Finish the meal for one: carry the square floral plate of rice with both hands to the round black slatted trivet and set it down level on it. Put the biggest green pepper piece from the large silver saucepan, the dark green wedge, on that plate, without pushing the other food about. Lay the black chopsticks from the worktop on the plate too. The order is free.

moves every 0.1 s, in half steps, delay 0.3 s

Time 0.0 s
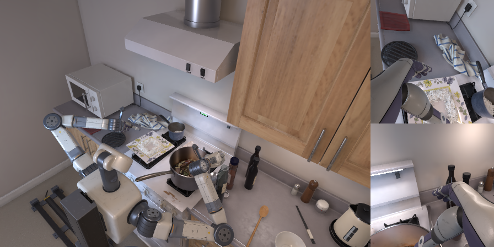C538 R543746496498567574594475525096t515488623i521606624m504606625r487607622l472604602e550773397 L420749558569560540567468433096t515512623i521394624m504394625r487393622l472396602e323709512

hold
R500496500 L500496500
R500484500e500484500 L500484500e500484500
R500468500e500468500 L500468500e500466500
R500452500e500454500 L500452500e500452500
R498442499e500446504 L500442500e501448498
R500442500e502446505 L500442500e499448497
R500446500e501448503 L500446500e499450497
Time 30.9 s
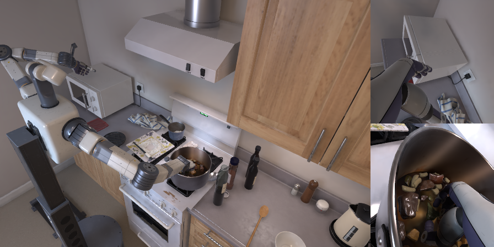C538 R507794505500600500537500593017t518524606i517569607m506544567r490541560l479540554e462706421 L342680621570560539566468432096t515512623i521394624m504394625r487393622l472396602e245641576

hold
hold
hold
R500484500
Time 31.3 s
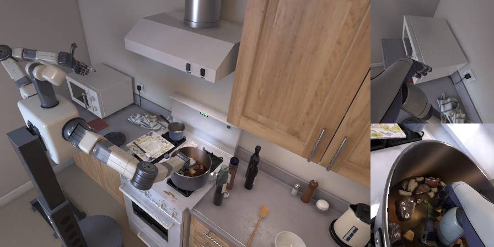C538 R507789505500600500537500593017t518524606i517569607m506544566r490541559l479540554e462703420 L342680621570560539566468432096t515512623i521394624m504394625r487393622l472396602e245641576

R500464500
R501434498
R498414499
R496396505
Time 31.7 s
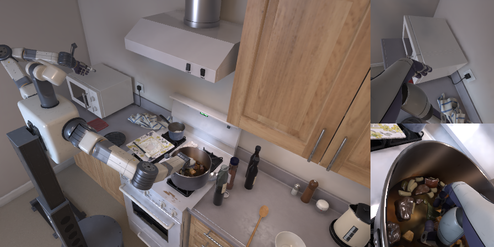C538 R507788505500600500537500593017t518524606i517569607m506544566r490541559l479540554e462703420 L343680621570560539566468432096t515512623i521394624m504394625r487393622l472396602e245641576

R488390512500502500500
R472400526500504500500
R455418543500508500500
R437446563500512500500
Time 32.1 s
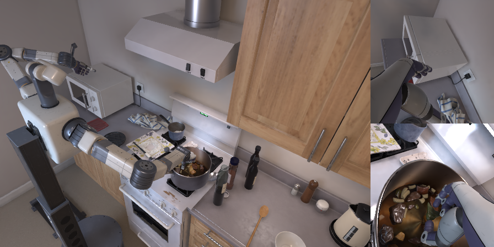C538 R507773505500600500537500593017t518524606i517569607m506544566r490541559l479540554e461696416 L342680621570560539566468432096t515512623i521394624m504394625r487393622l472396602e245641576

R424470577500514500500
R417490582502516501500e520526543
R416498584502516501500
R416500584502516501500
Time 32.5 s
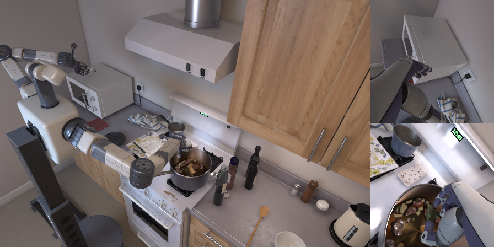C538 R499756513501600500542499591017t518524606i517569607m506544566r490541559l479540554e461693415 L342680621570560539566468432096t515512623i521394624m504394625r487393622l472396602e245641576

R413500585500516500500
R414500583500516500500
R414500583500516500500
R417508582500516500500
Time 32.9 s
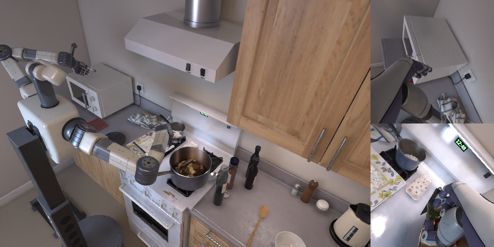C538 R483755529501600501551499586017t518524606i517569607m506544566r490541559l479540554e464699424 L342680621570560539566468432096t515512623i521394624m504394625r487393622l472396602e245641576

R417516580500514500500
R423532574500512500500
R433548566500512500500e486550589
R443566555500510500500
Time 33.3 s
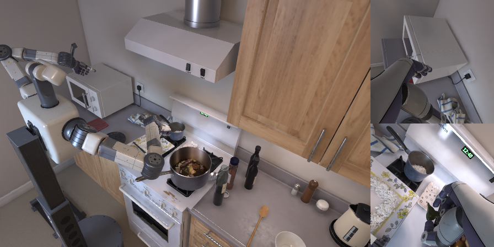C538 R466755544501600501560499580017t518524606i517569607m506544566r490541559l479540554e467710442 L342680621570560539566468432096t515512623i521394624m504394625r487393622l472396602e245641576

R454578545500508500500
R464588534
R471592528500504500500
R474592523
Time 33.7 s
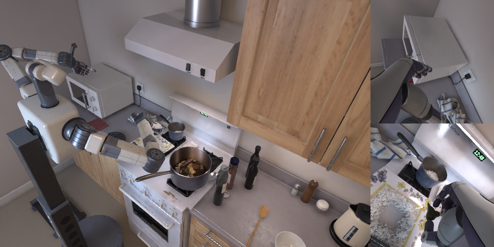C538 R453763557501600501566499575017t518524606i517569607m506544566r490541559l479540554e465721460 L342680621570560539566468432096t515512623i521394624m504394625r487393622l472396602e245641576

R474592521e471540524
R481582517503502499500e474532517
R488570512
R496554505
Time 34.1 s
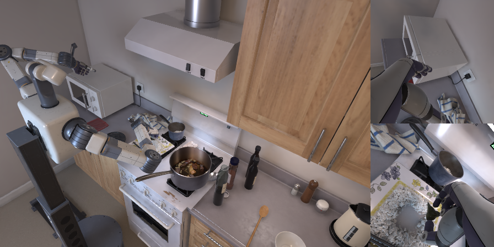C538 R447781563501600500568499573017t518524606i517569607m506544566r490541559l479540554e459731466 L342680621570560539566468432096t515512623i521394624m504394625r487393622l472396602e245641576

R497540501500500500500
R500524500
R500516500t499503499
R502508501
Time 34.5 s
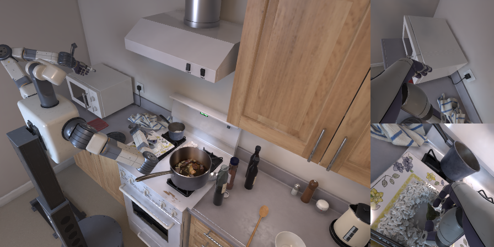C538 R444795566501600501569498573017t518524606i517569607m506544566r490541559l479540554e454736469 L342680621570560539566468432096t515512623i521394624m504394625r487393622l472396602e245641576

hold
R500502500
hold
hold
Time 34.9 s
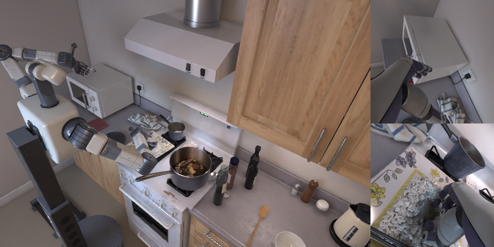C538 R444799566501600501569498573017t517524607i517569608m506544566r490541559l479540554e453738469 L342680621570560539566468432096t515512623i521394624m504394625r487393622l472396602e245641576

R500500500
hold
hold
hold
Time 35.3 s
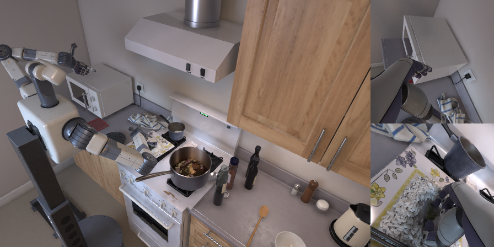C538 R444799566501600501569498573017t517524607i517569608m506544566r490541559l479540554e453738469 L342680621570560539566468432096t515512623i521394624m504394625r487393622l472396602e245641576

hold
hold
hold
hold
